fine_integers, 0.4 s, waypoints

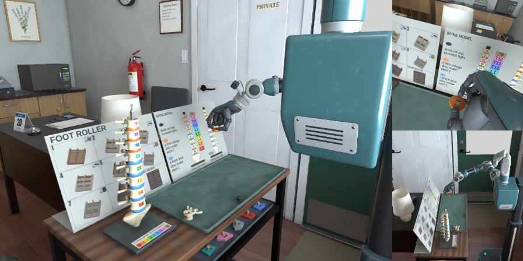R 526 -274 223, 4 44 -90, 100 -7 1, 13, tips 18 27 107, 17 66 108, 6 45 63, -10 42 56, -22 42 51. Base. Camera -90 606 522, 61 -75 -27, -78 -63 -1
52554,-27367,22321,-20371,-19093,-4871,1350,1778,2684,10671,1728,6580,10832,627,4487,6291,-1019,4222,5639,-2188,4160,5086,0,0,0

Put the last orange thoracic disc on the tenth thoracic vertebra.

51749,-13689,29862,-20007,-19345,-4711,0,1773,3269,10375,1832,5924,10534,625,4464,6286,-1037,4194,5689,-2116,4164,5126,1,-5,-4
